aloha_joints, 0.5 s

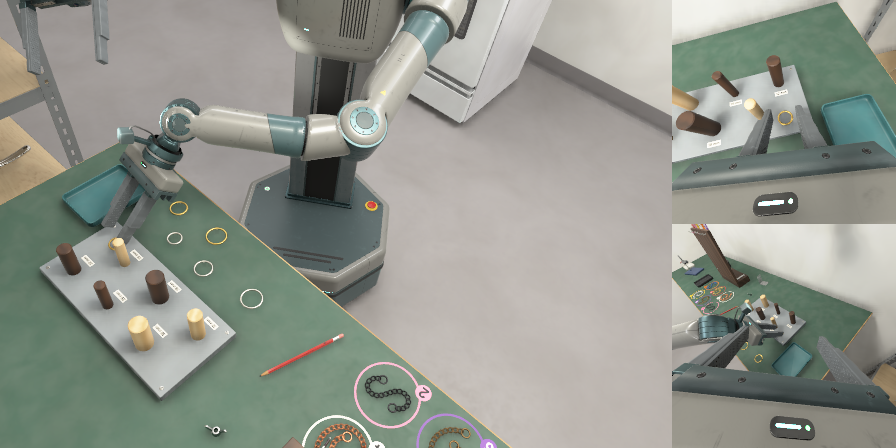R joints -7 69 47 134 -95 80 36, 491 -462 301, 77 25 -58, 8 -95 -30, 128. L joints 70 -16 -79 68 -143 66 44, 673 -350 59, 52 -43 -74, -65 -76 -1, 43. Torso joints 689. Camera 1278 70 923, -64 0 -77, -13 99 11
[1.224, -0.282, -1.377, 1.181, -2.496, 1.147, 0.773, 0.34, -0.121, 1.208, 0.820, 2.332, -1.649, 1.402, 0.636, 1.00, 0.689]

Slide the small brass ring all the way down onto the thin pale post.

[1.220, -0.302, -1.427, 1.101, -2.482, 1.067, 0.785, 0.34, -0.121, 1.208, 0.821, 2.333, -1.649, 1.402, 0.636, 1.00, 0.689]
